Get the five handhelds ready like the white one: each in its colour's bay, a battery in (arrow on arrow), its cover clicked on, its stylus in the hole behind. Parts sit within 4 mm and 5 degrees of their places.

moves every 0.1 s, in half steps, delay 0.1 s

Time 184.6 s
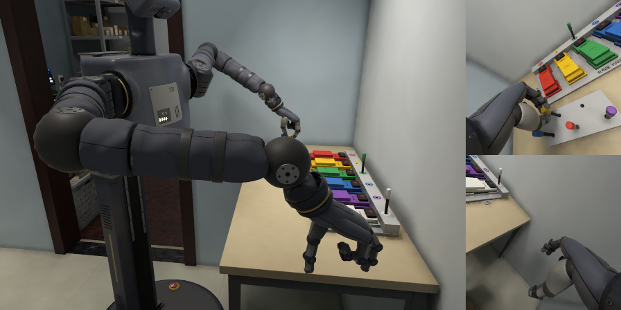C520 R543590363500600500599500513079t515500625i524593626m506594626r490540566l479539560e441535363 L560602592500600500400500506006t515463624i523441625m506444625r491460563l479461557e469516621

L520444489500498500500
L538464479500494502500
L569484463500490502500
L595498451500486500500
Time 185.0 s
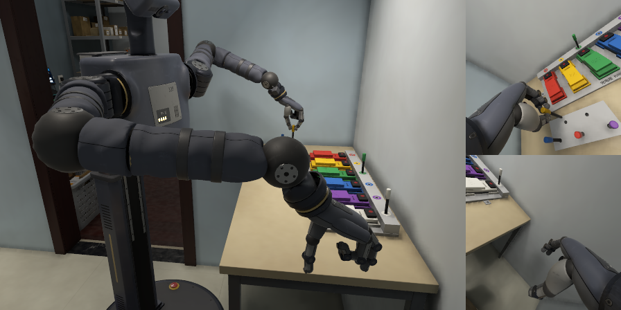C520 R543590363500600500599500513079t515500625i524593626m506594626r490540566l479539560e441535363 L566591588500600500400500503006t515463624i523441625m506444625r491460563l479461557e476518621

L610504443500482500500
L617504437500480500500
L618502435501482498500
L619502437501482498500
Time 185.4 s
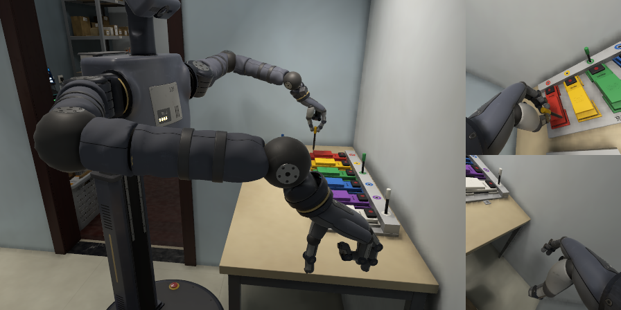C520 R543590364500600500599500513079t515500625i524593626m506594626r490540566l479539560e441535363 L587591577499600500400499491006t515463624i523441625m506444625r491460563l479461557e496527617

L619502437500480498500
L613502438501482498500
L595502449501486498500e586536420
L573500462501488498500e566518431
